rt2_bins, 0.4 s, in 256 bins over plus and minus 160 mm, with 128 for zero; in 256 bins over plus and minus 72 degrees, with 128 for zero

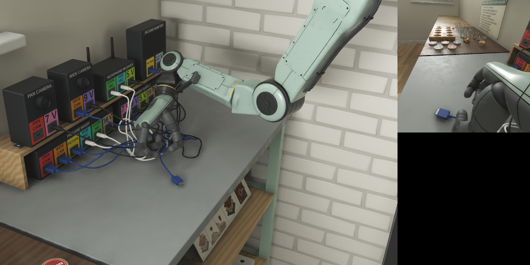R 515 40 58, -47 25 -85, 46 89 1, 16, tips 22 31 129, 23 81 131, 8 52 89, -13 48 80. Base. Camera -47 1004 707, 39 -80 -46, -90 -45 2

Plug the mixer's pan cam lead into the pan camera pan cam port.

0 125 127 120 128 128 128 219 128 128 128 128 128 128 128 128 128 128 128 128 128 128 128
